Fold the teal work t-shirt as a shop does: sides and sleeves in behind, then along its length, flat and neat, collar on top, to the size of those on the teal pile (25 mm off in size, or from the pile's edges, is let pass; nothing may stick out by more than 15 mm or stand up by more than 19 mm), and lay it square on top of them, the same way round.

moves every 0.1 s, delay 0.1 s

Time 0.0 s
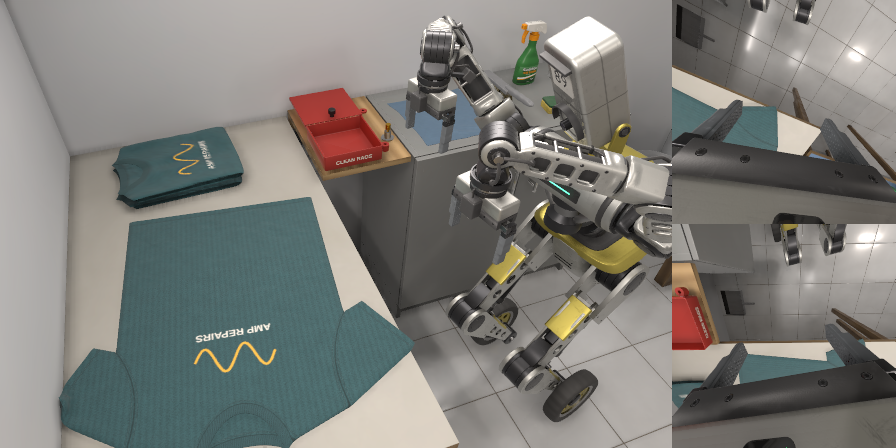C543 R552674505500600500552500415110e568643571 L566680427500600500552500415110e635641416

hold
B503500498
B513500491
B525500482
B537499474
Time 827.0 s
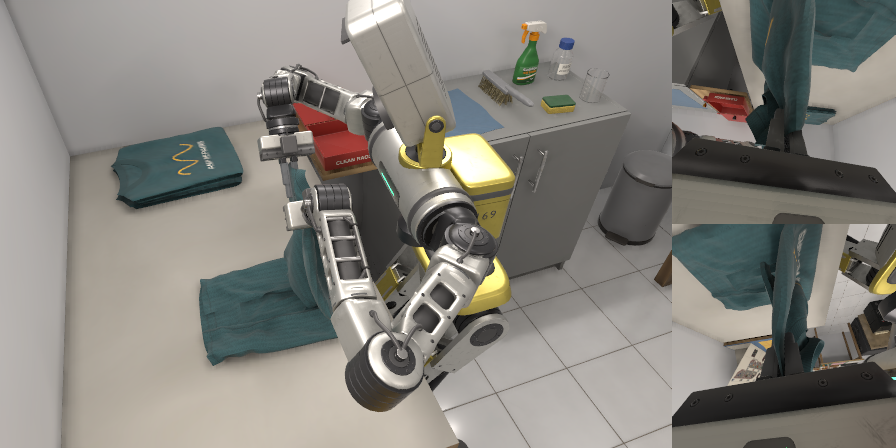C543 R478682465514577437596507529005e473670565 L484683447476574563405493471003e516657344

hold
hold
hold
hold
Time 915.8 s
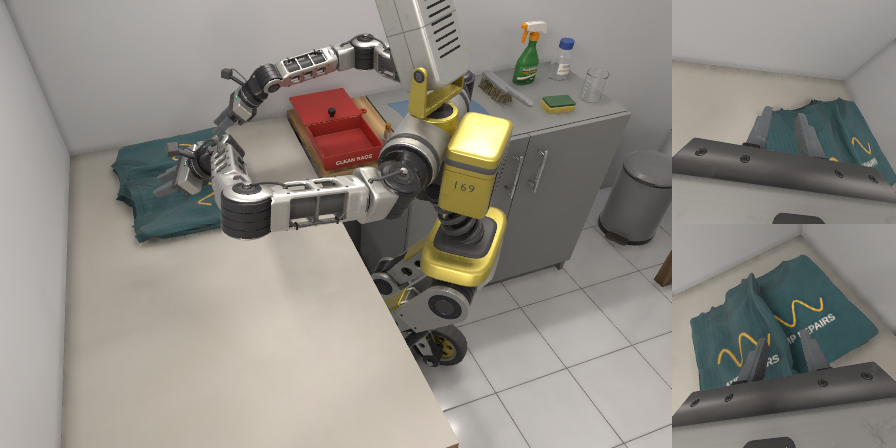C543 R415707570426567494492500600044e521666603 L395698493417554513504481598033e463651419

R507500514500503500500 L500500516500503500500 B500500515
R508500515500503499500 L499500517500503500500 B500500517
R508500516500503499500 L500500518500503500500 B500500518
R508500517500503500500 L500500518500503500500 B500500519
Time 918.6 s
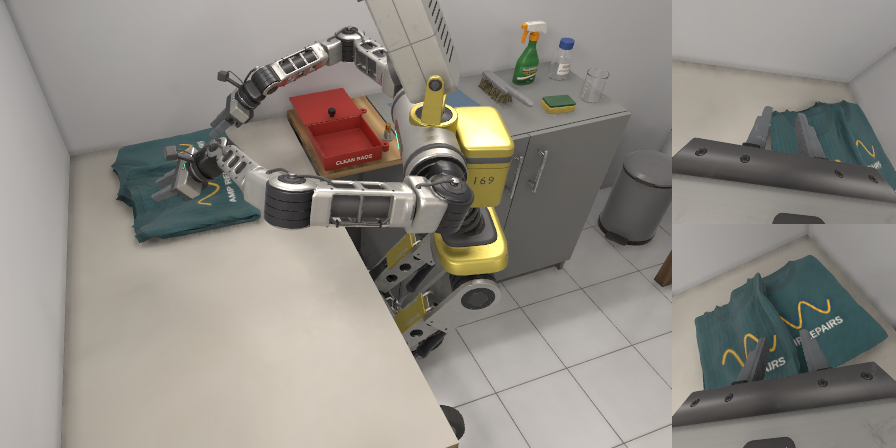C543 R413707567426567493490500600044e511666615 L396698490417554512501481598033e481652425

R510500521500504500500 L499500524500505500500 B500500519
R509500520500504499500 L500500522500504501500 B500500518
R510500519500503499500 L500500522500504501500 B500500518
R509500519500503500500 L499499521501504500500 B500500517
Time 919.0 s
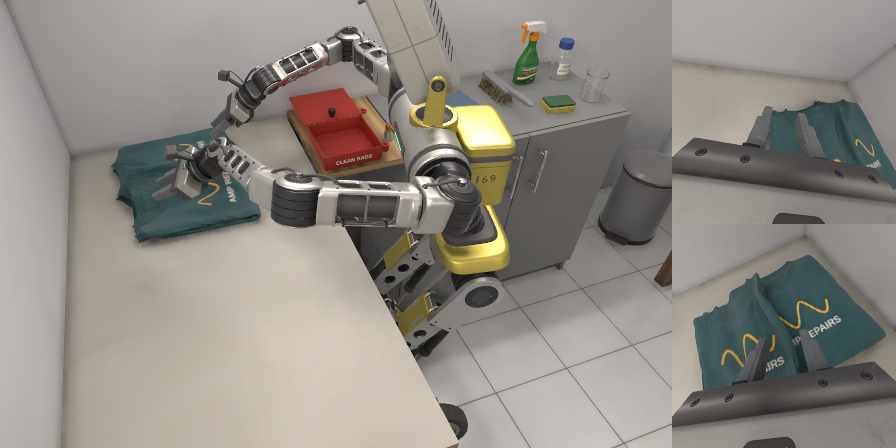C543 R414707567426567493491500600044e511667616 L396698490417554512502481598033e484653427

R508500518500504500500 L499499520501503500500 B500500515
R508500517500504500500 L500500519500503500500e498499514 B500500514
R508500516500503500500 L500501518500503500500e498499514 B500500513
R508500515500503500500 L500500517500503500500 B500500512
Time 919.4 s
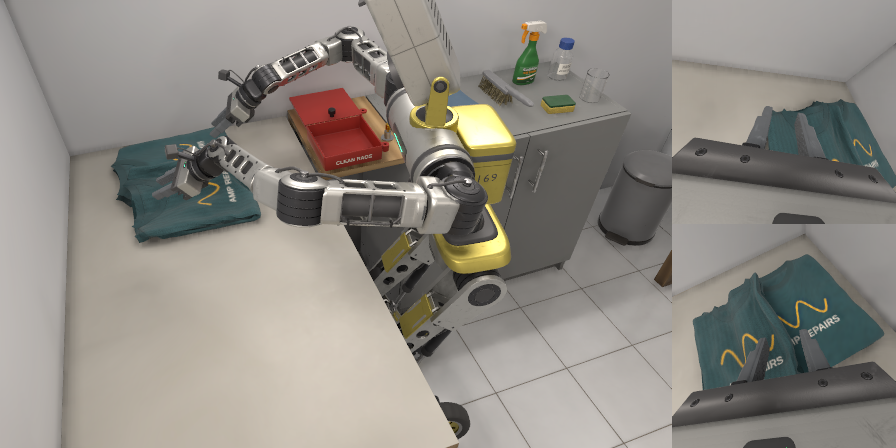C543 R414707568426567494492500600044e511667617 L395698491417554513502481598033e486654430

R507500514 L500500515500503500500 B500500511
R506500512500502500500 L500500514500503500500 B500500510
R505501511500503500500 L499500512500502500500 B500500509
R505500510 L500500512500502500500 B500500507
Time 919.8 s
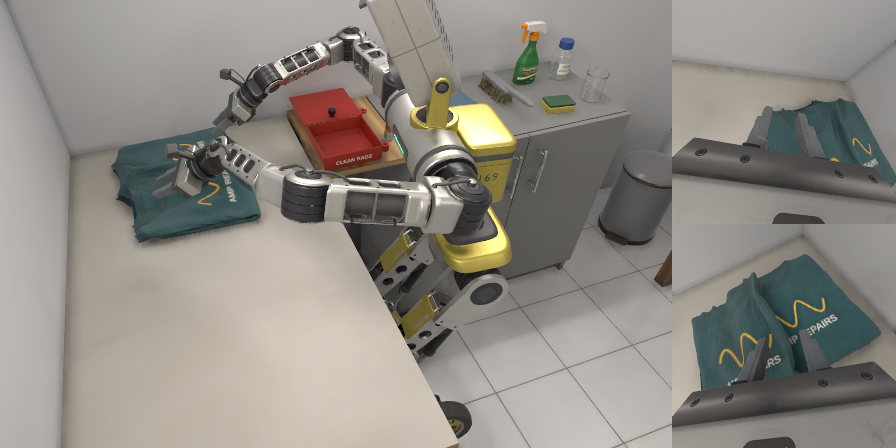C543 R415707569426567494492500600044e512667617 L395698492417554514503480598033e487654431

R505500509500502500500 L500500510500502500500 B500500506
R504500508 L500500509 B500500505
R503500507 L500500507500501500500 B500500504
R502500505500501500500 L500500506
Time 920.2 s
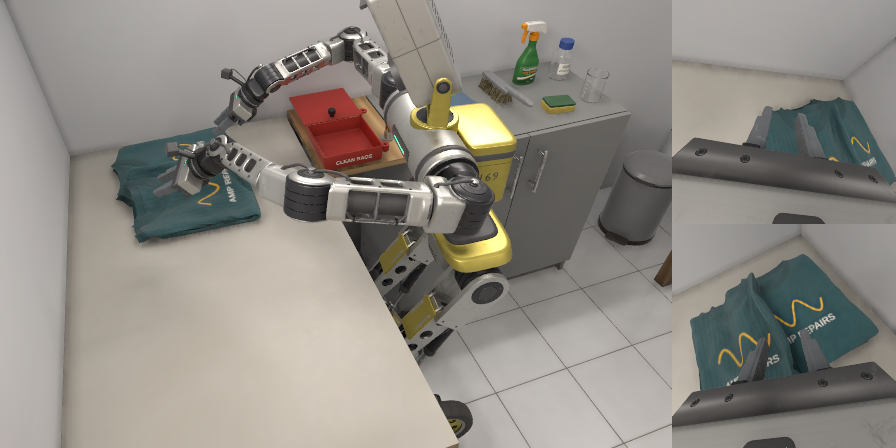C543 R415707570426567494493500600044e513667618 L395698494417554514504480598033e488655433

R503500505 L500500506500501500500
R505500506500501500500 L501500507 B501500500
R506500505500501500500 L504499506500501500500 B504500500
R507500503 L506500503 B507500500
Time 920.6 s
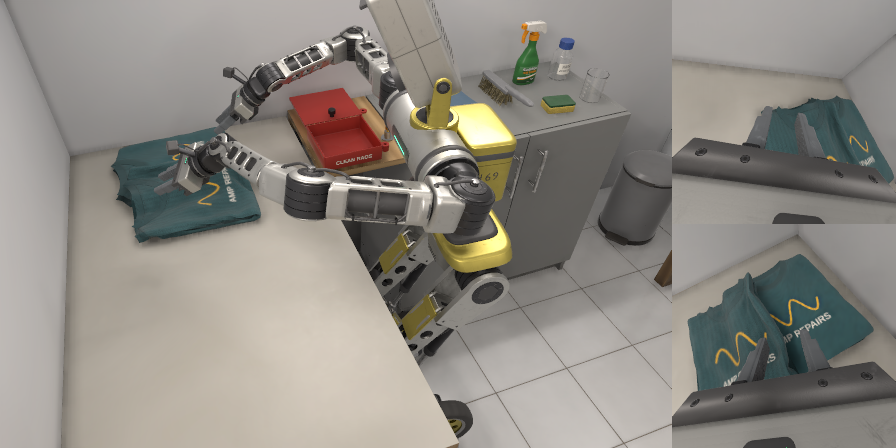C543 R417707572426567495494500600044e515667618 L396698496417554515505481598033e487655434

R508501502 L508500501 B509500500
R510501502 L511500502 B511500500
R512500503 L512500503 B512500500
R513500503 L513501502 B513500500
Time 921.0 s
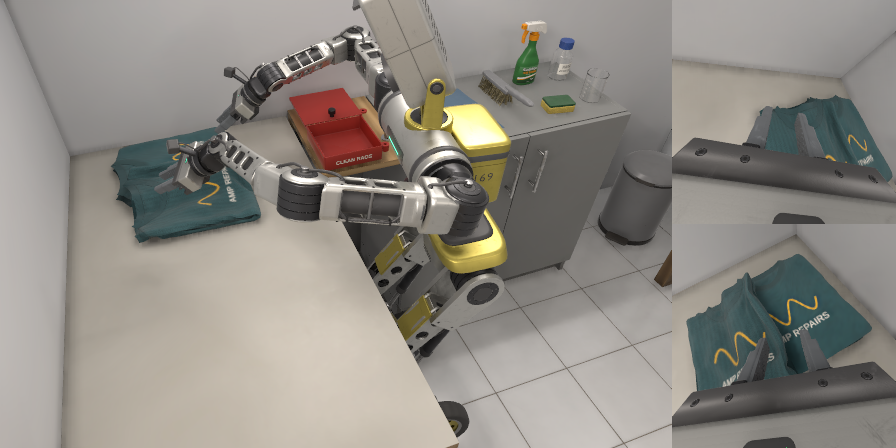C543 R416707573426567496494500600044e515667619 L396698496417554515505481598033e483654431

R514500503 L514500503 B514500500
R514500503 L514500503 B515500500
R514500503 L514500503 B515500500
R513500503 L513500503 B514500501
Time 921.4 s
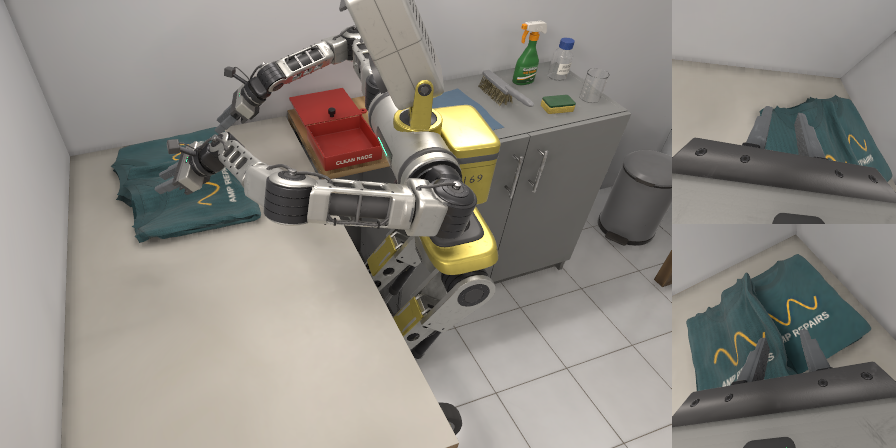C543 R416707573426567496494500600044e515667619 L396698496417554515505480598033e477652427

R512500502 L512500502e501494499 B512500501
R511500502 L510500502 B511500500
R509500502 L508500502 B509500500
R506500502 L506500501 B506500500
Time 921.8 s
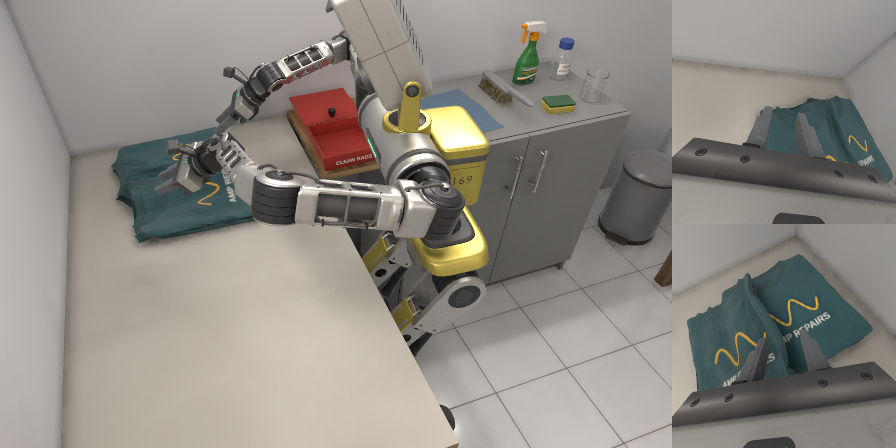C543 R416707573426567496494500600044e515667618 L395698496417554515505480598033e473651425

R504500500 L504499501 B504500500
Re501503500
hold
hold
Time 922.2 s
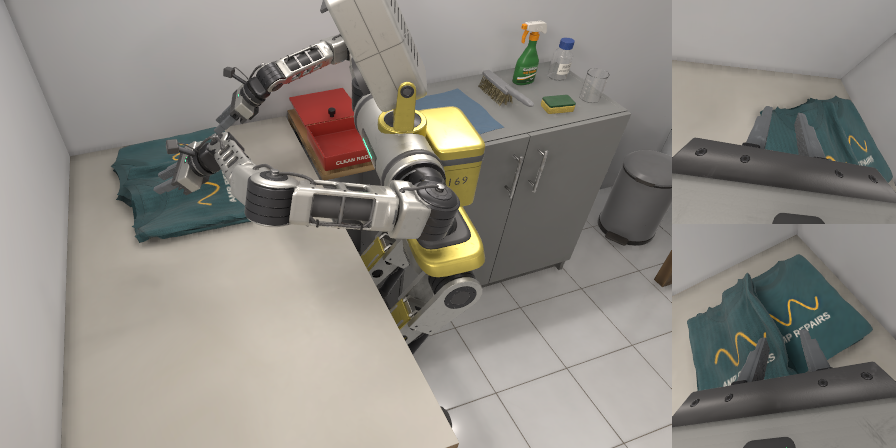C543 R416707572426567495494500600044e515668618 L395698496417554515505480598033e472651425

hold
L500501500
hold
hold
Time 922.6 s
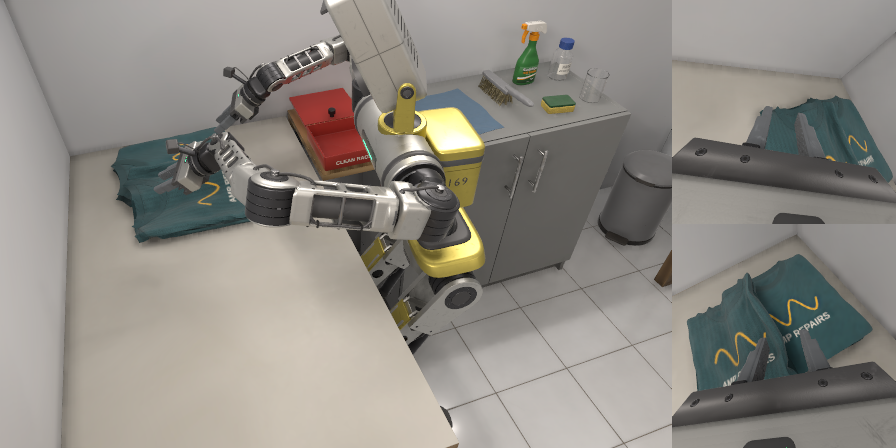C543 R416707572426567495494500600044e515668618 L395698496417554515505480598033e472651425

L500500500
R498501500499500499500
R495502499498499499500
R491503498496498498500
R488505498493498496504
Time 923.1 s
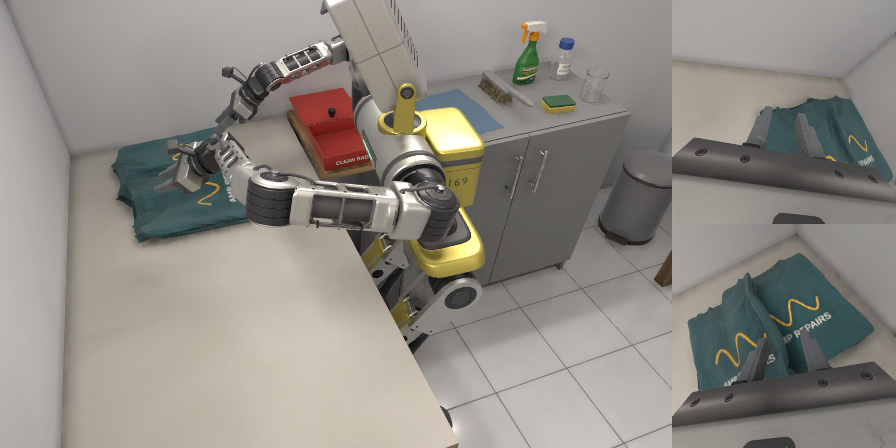C543 R415708572427568493493503600044e513668618 L395698496417554515505480598033e472651425

R484507497491497495500
R480508496490496494500
R479508496489496494500
R479509496489496494505
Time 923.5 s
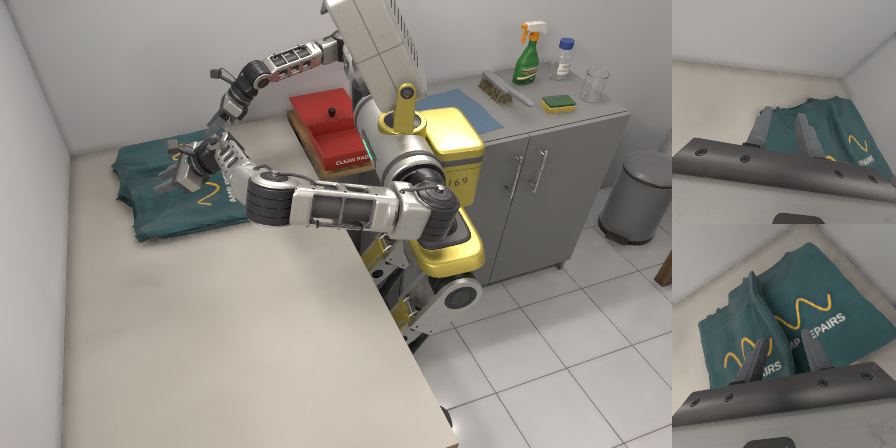C543 R407711571433571480489517598048e506668617 L395698496417554515505480598033e472651425

R478509497489496493500
R478508497489496493500
R479508496489497494500
R480508496490497495504
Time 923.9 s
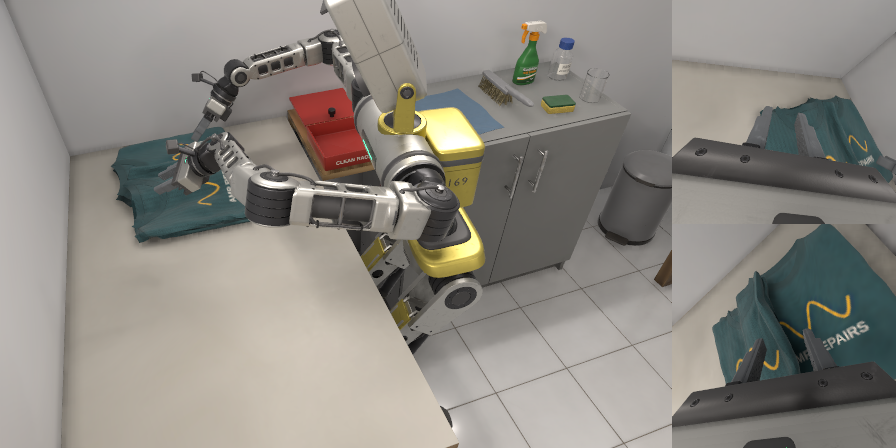C543 R397715569442573464486535593053e495668614 L395698496417554515505480598033e472651425

R486505497493497496500
R493502499496499498500
R496501499498500499500
R496500496499498499500e494510497 Le500500500
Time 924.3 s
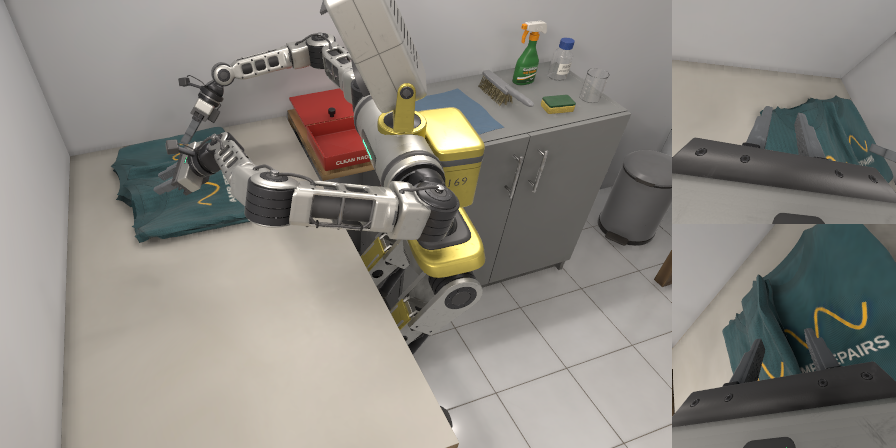C543 R392716568447572455485545588057e490669611 L395698496417554515505480598033e472651425

R495500496499498499500e494518496 Le500500500
R496503500498500499500e496522496
R496502501497500499500e497525495
R496502500497499499500e495530492
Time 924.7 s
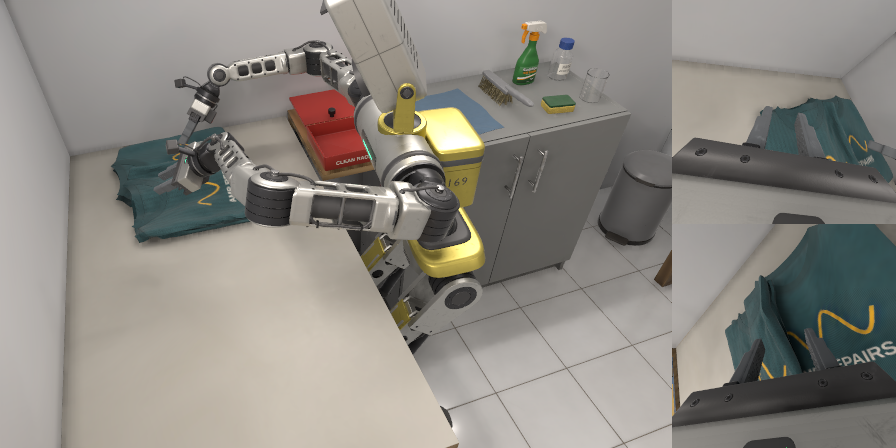C543 R390717567449571452484547587057e488679610 L395698496417554515505480598033e472651425

R497502502498500499500e497524493
Re499511497
hold
hold
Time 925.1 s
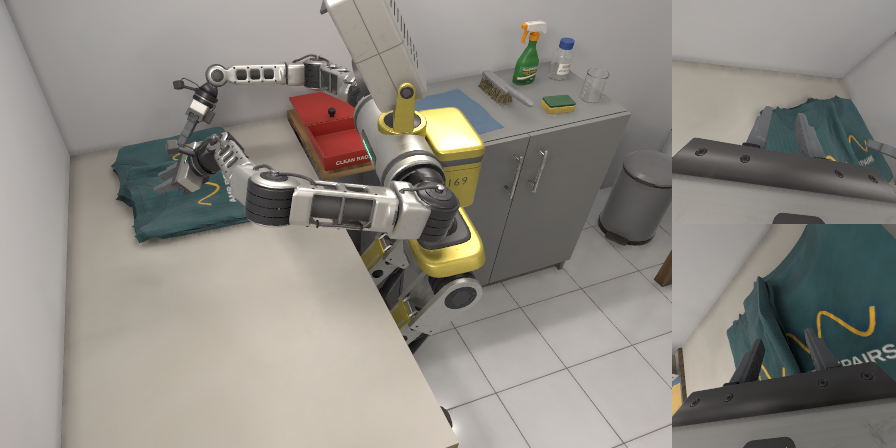C543 R389718568450571450485550586057e487685608 L395698496417554515505480598033e472651425

hold
R500500500500501500500
R500499499501502499503
R500498498501504498500
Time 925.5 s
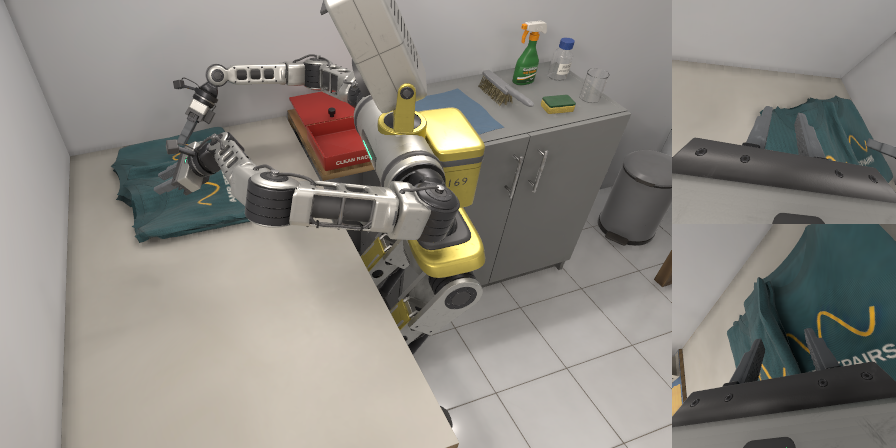C543 R389718568450572451486549586060e487685608 L395698496417554515505480598033e472651425

R500497497501506498500
R501497497502509497500
R501496496503511496504
R501496495504512495500
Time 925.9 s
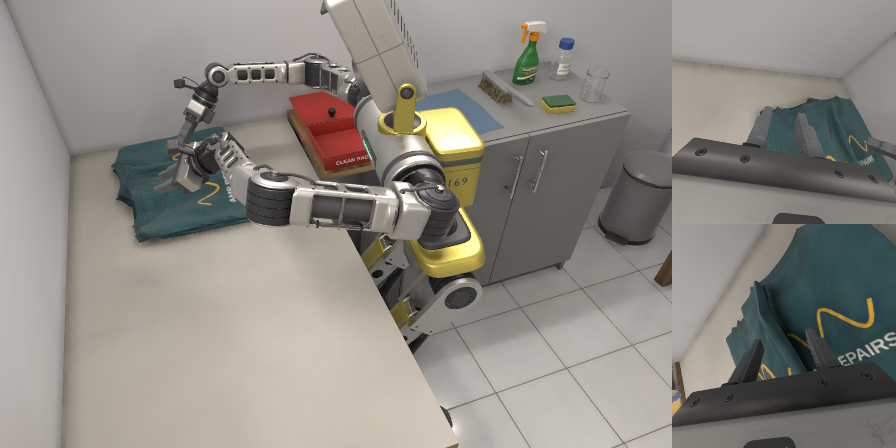C543 R389716566447575460500547588064e487683608 L395698496417554515505480598033e472651425

R501496494504514494503
R502496494504515493500
R502496494504515493503
R501497494504515494500
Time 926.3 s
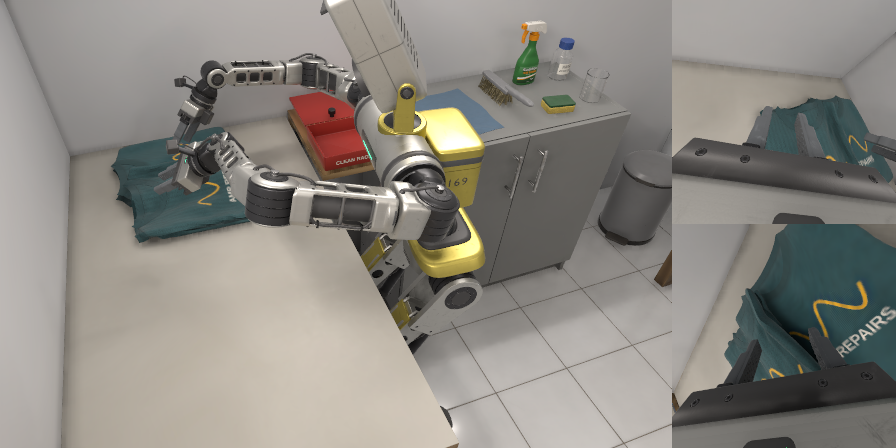C543 R390714564448582477524540589070e483684606 L395698496417554515505480598033e472651425

R501497494504516494503
R502498494505516493500
R502498494505515493503
R501498494504515494500
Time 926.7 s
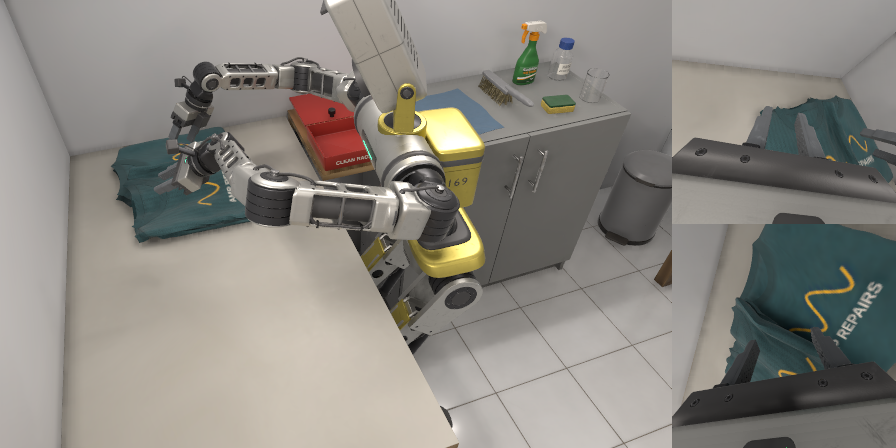C543 R391713561453588495548530582076e476685600 L395698496417554515505480598033e472651425

R501499494504516494500
R501500494504516494500
R501500494504515494506
R502500494504515493500
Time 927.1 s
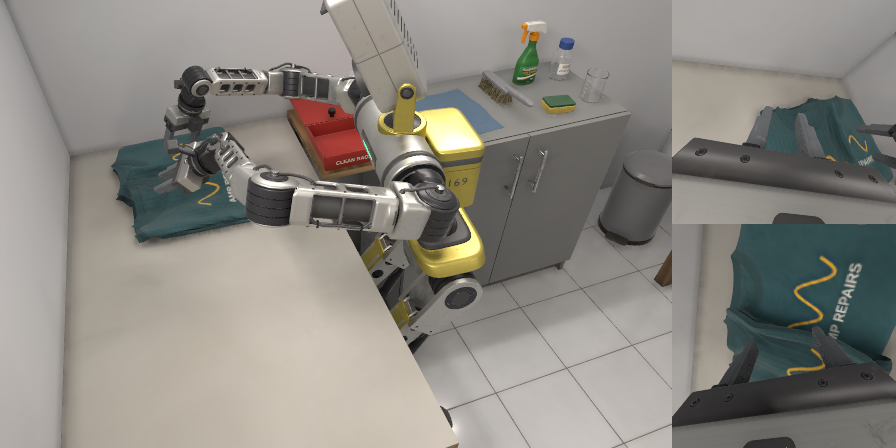C543 R391713559462592510569520570082e468685592 L395698496417554515505481598033e472651425

R502501494505515493500
R501502494505515494500
R501501494504514495504
R502502495504513495500
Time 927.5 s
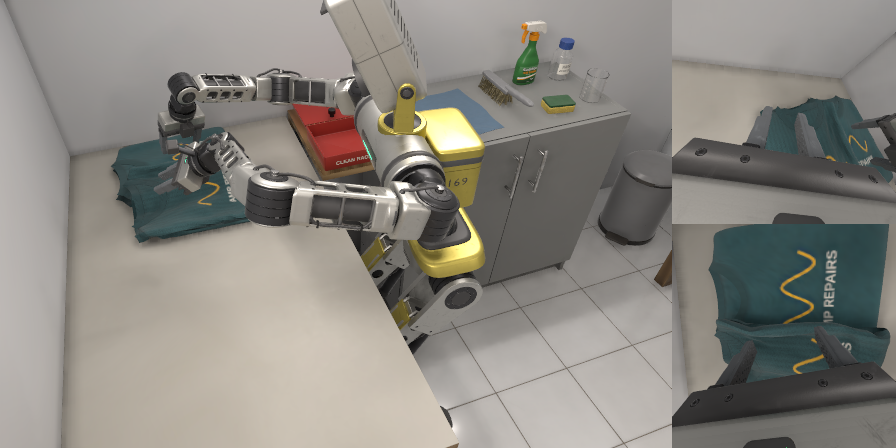C543 R392713556475594524584509553086e461684583 L395698496417554515505481598033e472651425

R502502495503511495500
R501502496502509496500
R500501497502507497500e494494491
R500501498502505498500
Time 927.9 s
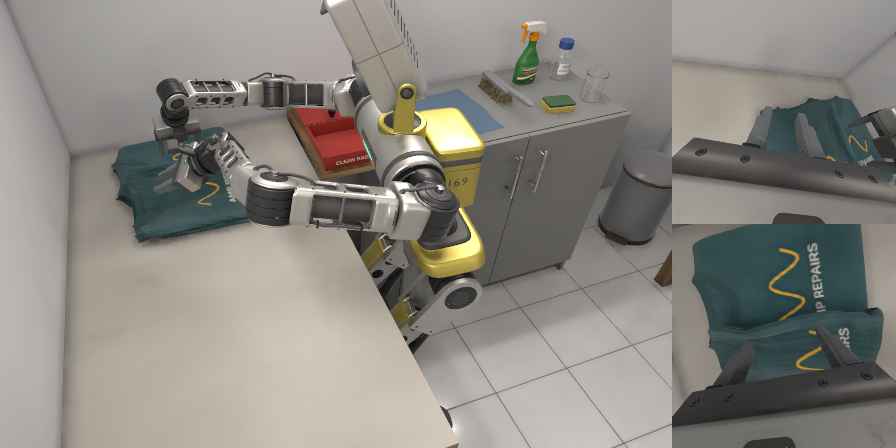C543 R392714554485594530592501540086e457683577 L395698496417554515505481598033e472651425

R500501499501503499500e498494498
R500506500
R500510501
R500514501
